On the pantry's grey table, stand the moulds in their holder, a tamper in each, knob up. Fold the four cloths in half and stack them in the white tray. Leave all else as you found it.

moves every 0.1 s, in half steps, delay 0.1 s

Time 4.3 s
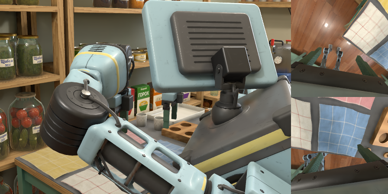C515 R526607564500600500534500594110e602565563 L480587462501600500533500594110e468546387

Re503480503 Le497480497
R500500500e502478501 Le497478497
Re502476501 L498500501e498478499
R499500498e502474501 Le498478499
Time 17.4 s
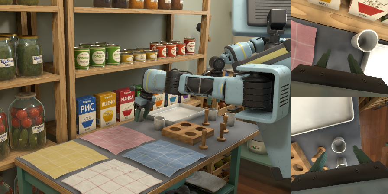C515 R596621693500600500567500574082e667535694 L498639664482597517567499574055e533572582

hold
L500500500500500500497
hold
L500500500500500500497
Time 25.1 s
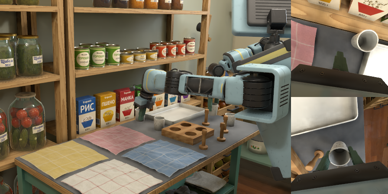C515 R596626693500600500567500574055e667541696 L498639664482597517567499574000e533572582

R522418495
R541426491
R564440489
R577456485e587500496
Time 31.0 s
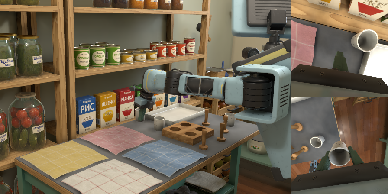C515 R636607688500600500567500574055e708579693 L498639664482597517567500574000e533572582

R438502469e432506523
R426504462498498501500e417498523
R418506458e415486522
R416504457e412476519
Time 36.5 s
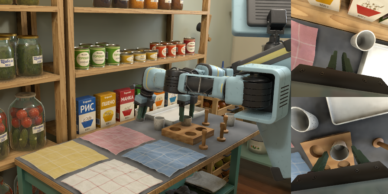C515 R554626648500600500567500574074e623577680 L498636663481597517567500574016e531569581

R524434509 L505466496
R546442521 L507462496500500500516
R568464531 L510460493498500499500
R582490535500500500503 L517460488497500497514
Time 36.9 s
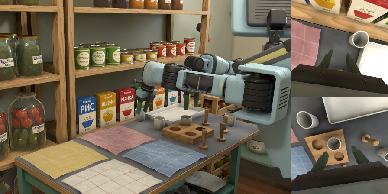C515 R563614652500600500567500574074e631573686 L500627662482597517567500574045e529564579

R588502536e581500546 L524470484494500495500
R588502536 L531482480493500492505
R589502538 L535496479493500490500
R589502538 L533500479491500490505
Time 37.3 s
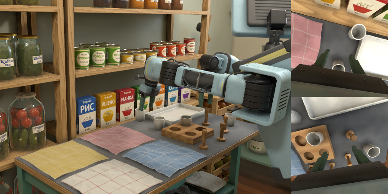C515 R583614660499600500567501574077e650573696 L506623658487598513567500574062e526561575

R589502538 L534506481491500490500
R589502538499500498503 L534506481491500492505
R589502538 L533508479491500492500
R582502535 L531506480493500492504
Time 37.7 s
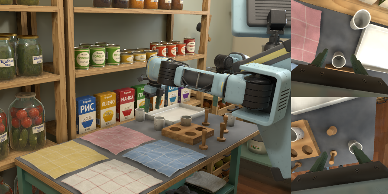C515 R603615668500600500567500574080e672574700 L514624654493600506567500574072e525560574

R570510529e586492501 L530506480493500492500
R553522521 L526504484493500492503
R529532514 L523504487494500494500
R510536505 L518504490496500495500
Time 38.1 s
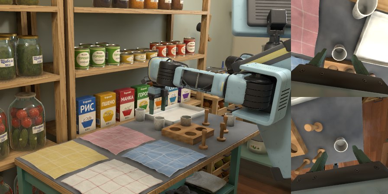C515 R615619673500600500567500574080e686574699 L520625650499600501567500574079e524561573

R502528499 L511502495497500497500
R499518498 L505500496
R500510500 L503500497
hold
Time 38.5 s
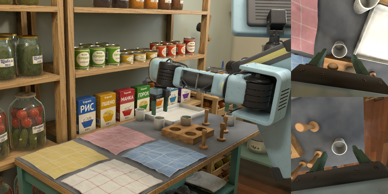C515 R615624673500600500567500574080e687576699 L521625649500600500567500574079e524561572

hold
hold
R500504500 L500504500
R500510500500500500497 L500510500499500498497
R500518500 L500520500
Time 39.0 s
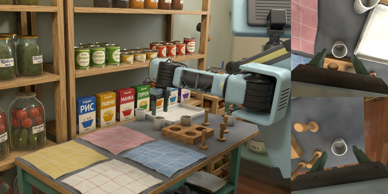C515 R615625673500600500567500574077e687576699 L521626649501600500567500574076e524561572

R500528500500500500497 L500528500500500500500
R499538498 L500538500
R501542498 L500544500500500500497
R502538499 L500540500
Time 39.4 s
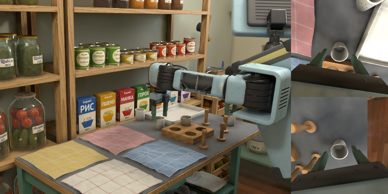C515 R615633673500600500567500574074e687579698 L521634649501600500567500574073e524566573

R500530500 L502532499
R500522500 L500522500
R500514500500500500497 L500514500
R500506500500500500497
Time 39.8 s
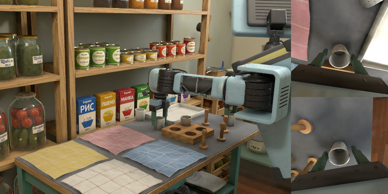C515 R615638673500600500567500574073e688582698 L521640649501600500567500574073e525569573

R500502500
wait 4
R500500500500500500497 L500500500500500500497
R500500500500500500496 L500500500500500500496
hold
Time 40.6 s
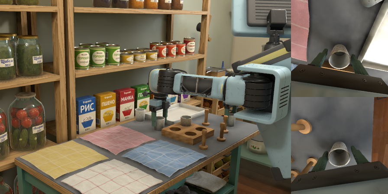C515 R615638673500600500567500575067e688582698 L521640649501600500567500574069e525569573

R500500500500500500497 L500500500500500500497
hold
R500500500500500500497 L500500500500500500497
hold
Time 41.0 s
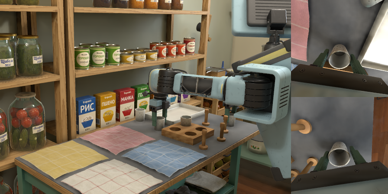C515 R615638673500600500567500575061e688582698 L521640649501600500567500574063e525569573

R500500500500500500497 L500500500500500500497
hold
R500500500500500500497 L500500500500500500497
hold
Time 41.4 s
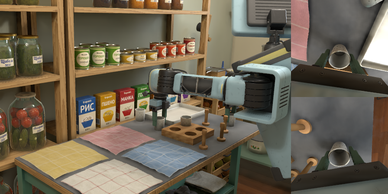C515 R615638673500600500567500575055e688582698 L521640649501600500567500574057e525569573

R500500500500500500497 L500500500500500500497
hold
L500500500500500500497
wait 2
L500500500500500500496
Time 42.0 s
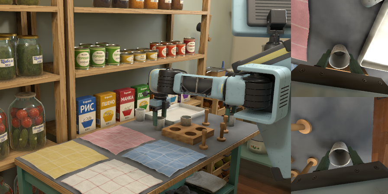C515 R615638673500600500567500575054e688582698 L521640649501600500567500574054e525569573

L500500500500500500508
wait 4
L500494500
L500484500
L500470500
L501458498
L510444491e491460486
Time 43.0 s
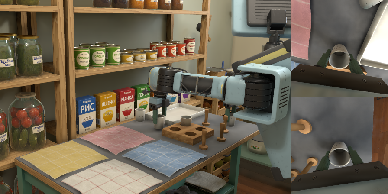C515 R615638673500600500567500575054e688582698 L521635649501600500567500574054e524565573

L521438479
L539458457
L556482439
L561496433
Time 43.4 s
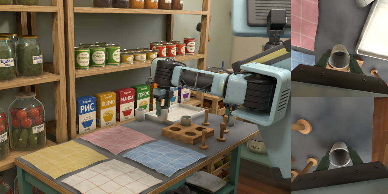C515 R615638673500600500567500575054e688582698 L528625642500600500567500574054e519558564

L557502441
L540516459
L523526474
L511526488
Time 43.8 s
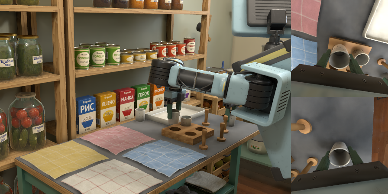C515 R615638673500600500567500575054e688582698 L538626631501600500567500574054e516558558

L503520497
L500512500
L501506502
hold
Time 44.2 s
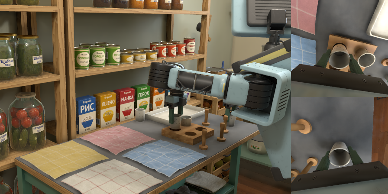C515 R615638673500600500567500575054e688582698 L539630630501600500567500574054e516560558

L500502500
hold
hold
L500502500
L499504498
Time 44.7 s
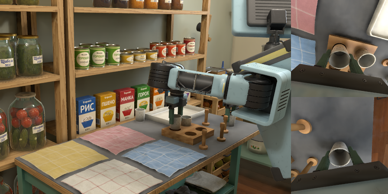C515 R615638673500600500567500575054e688582698 L539630630501600500567500574054e516560558

L499510498
L500514500
L500518500
L500520500
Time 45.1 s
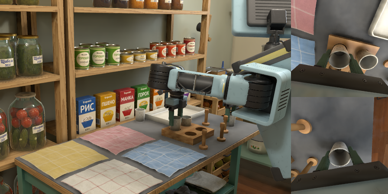C515 R615638673500600500567500575054e688582698 L539633630501600499567500574054e516561558

L498520501
L500516500
L500510500
L500506500e501498502
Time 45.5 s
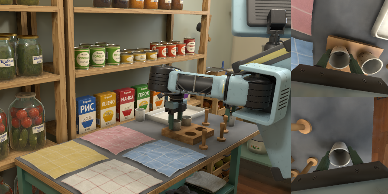C515 R615638673500600500567500575054e688582698 L539636630501600500567500574054e516563558

Le500498500
hold
hold
L500504500500500500517
L500502500
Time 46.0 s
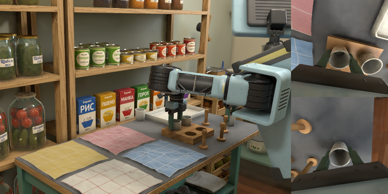C515 R615638673500600500567500575054e688582698 L539636630501600500567500574058e516563558

L500500500
hold
hold
hold
hold
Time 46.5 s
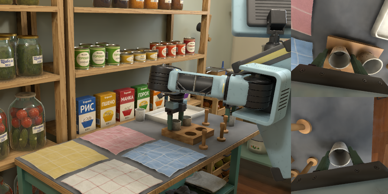C515 R615638673500600500567500575054e688582698 L539636630501600500567500574071e516563558

hold
L500492500
L500482500
L500468500
R500498500 L500452500
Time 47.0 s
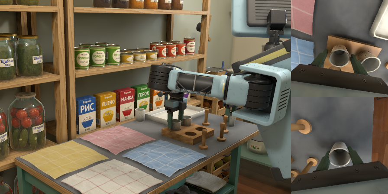C515 R615638673500600500567500575054e688582698 L539633630501600500567500574071e516561558

R500494500 L497434505501500502500
R500486500 L491428513
R500474500 L473448542506500506500e512472517
R500462500e499478504 L452476569510500512503e521484535
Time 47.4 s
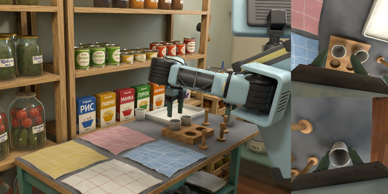C515 R615635673500600500567500574054e688581698 L536619634498600502567500574071e517554559

R501448502 L442494583513500515500
R498436501 L440500585513500515504
R497426497 L440504585513500515500
R489418491 L440504585515500516500
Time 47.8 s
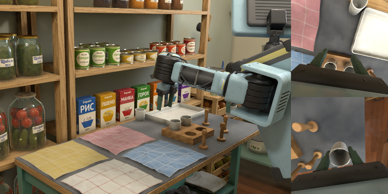C515 R615621672500600500567500575054e687575699 L523618653488599511567500574075e523555570

R466440471 L443504580515500514500
R444466452 L446504575512500513500
R432486441e403494498 L454504562510500512503
R431496438e399496491 L467504550509500510500
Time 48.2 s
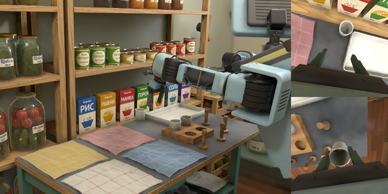C515 R604612663500600500567500575054e670572700 L512619669479596519567500575078e531559581

R430500436e399500485 L477500534507500508500
R428502436e401502478 L487502519
R427498439 L492500509
R429500438
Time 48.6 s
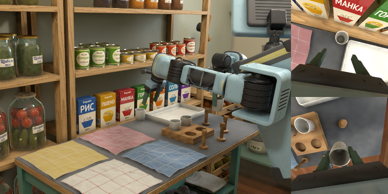C515 R588612650500600500567500575054e648572695 L508619674475594522567500575078e536561586

R431500438
R433502439
R440516447
R454532458
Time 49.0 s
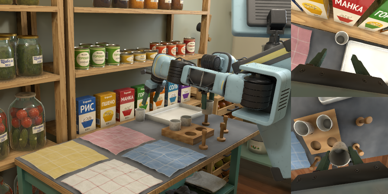C515 R574613636501600500567500574054e630573686 L508619674475594522567500575078e536561586

R474544477
R491550490
R498548499e504520499
R500542500e504514501
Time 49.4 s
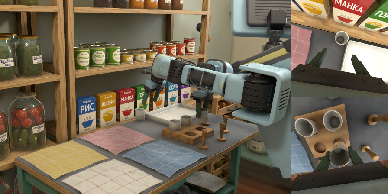C515 R570623633500600500567500575054e627578683 L508619674475594522567500575078e536561586

R500528500
R500518500
R500508500
R502504499
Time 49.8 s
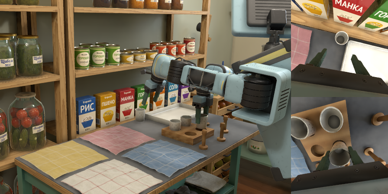C515 R570628633500600500567500575054e628580683 L508619674475594522567500575078e536561586

R500502500
hold
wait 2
R500502500
R500504500
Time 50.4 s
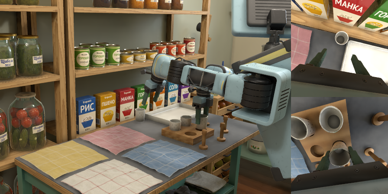C515 R570629633500600500567500575054e628580683 L508619674475594522567500575078e536561586

R500508500
R500514500
R499518498
R500520500
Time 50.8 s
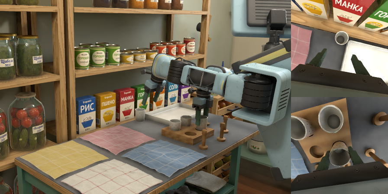C515 R570630633500600500567500575054e628581683 L508620674475594522567500575078e536561586

R500518500
R498516501
R498510501
R500506500
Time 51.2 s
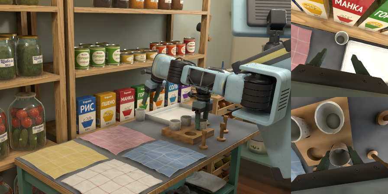C515 R570635633500600500567500574054e628584682 L508620674475594522567500575078e536561586

hold
hold
R500502500500500500516
hold
hold
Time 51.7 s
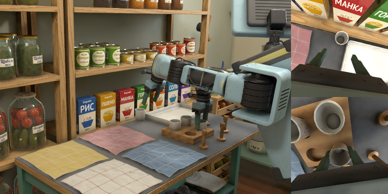C515 R570635633500600500567500575066e628584682 L508620674475594522567500575078e536561586

hold
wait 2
R500494500
R500486500
R500472500
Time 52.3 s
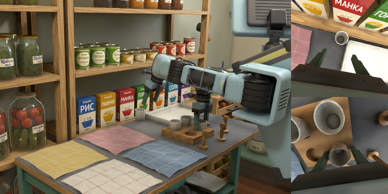C515 R570634633500600500567500575070e628583683 L508620674475594522567500575078e536561586

R500460500
R500446500
R502436506
R511438530
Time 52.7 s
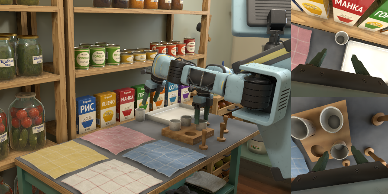C515 R570624633500600500567500575070e628578683 L508620674475594522567500575078e536561586

R520452557e539468530
R526472578e555478537
R529490587e564490537
R532498591
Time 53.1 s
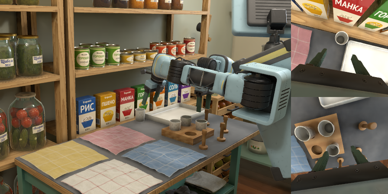C515 R574615647500600500567500575070e639573691 L508620674475594522567500575078e536561586

R531498589
R529500579 L500500500
R523500568
R517504555
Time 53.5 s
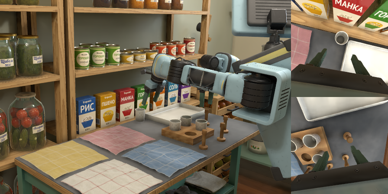C515 R581615665500600499567501575070e652573696 L508619674475594522567500575078e536561586

R512508538
R506512519
R502514508
R500510500
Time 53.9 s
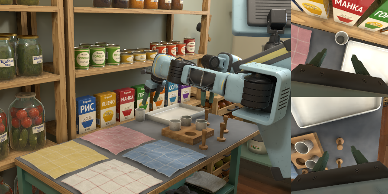C515 R583617672500600499567501575070e655574697 L508619674475594522567500575078e536561586

R500504500
R500502500
hold
hold
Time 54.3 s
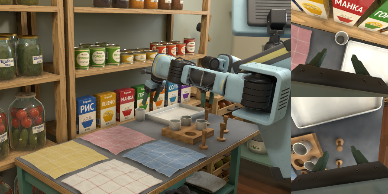C515 R583618672500600500567500575070e655574697 L508619674475594522567500575078e536561586

hold
B504500500
B517500500
B531500500
L492508507500500500500 B539501500
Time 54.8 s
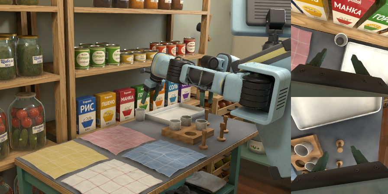C515 R579618676500600500567500575070e650574702 L504619678475594523567500574078e531561590

B537501500
B525500500
hold
hold
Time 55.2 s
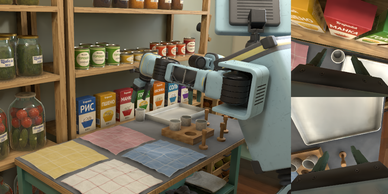C515 R569619685500600499567500575070e642574709 L494620686475594522567500575078e522561598

hold
hold
L496504501
hold
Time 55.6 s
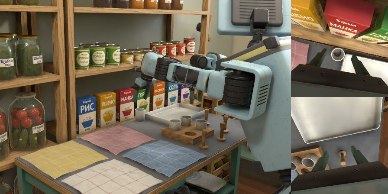C515 R570618684500600500567500575070e642574709 L495620685475594523567500575078e523561597

hold
hold
hold
L500504500
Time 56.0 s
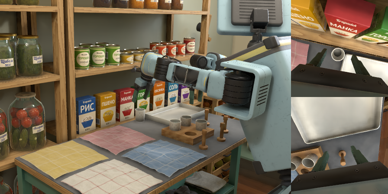C515 R570618684500600500567500575070e642574709 L495619685475594523567500575078e523561597

L500508500499500498500
L500514500497500497500
L502520499497500497497
L502528499496500495496
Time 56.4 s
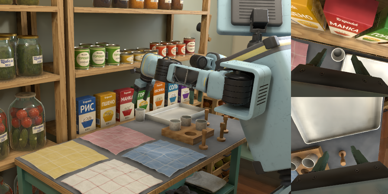C515 R570618684500600500567500575070e642574709 L496622685477595521567500574078e524563598

L499532498494500494500
L502536499494500495500
L502538499497500497500
L500534500497500497500
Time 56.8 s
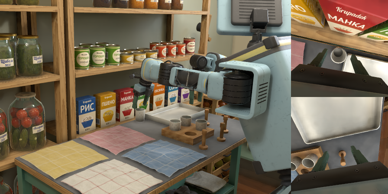C515 R570618684500600500567500575070e642574709 L496629685480596518567500574074e527566601

L498530501498500499497
L501526502500500500496
L500522500
L500514500
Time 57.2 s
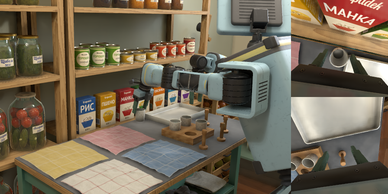C515 R570618684500600500567500575070e642574709 L496636685481597517567500575070e530571603

L500508500
L500504500
L500502500500500500503
hold
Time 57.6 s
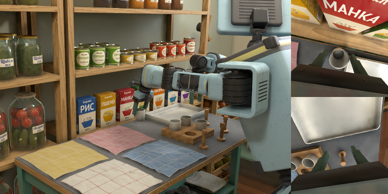C515 R570618684500600500567500575070e642574709 L496637685481597517567500575073e531572603

hold
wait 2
L500500500500500500497
L500500500500500500496
L500500500500500500497
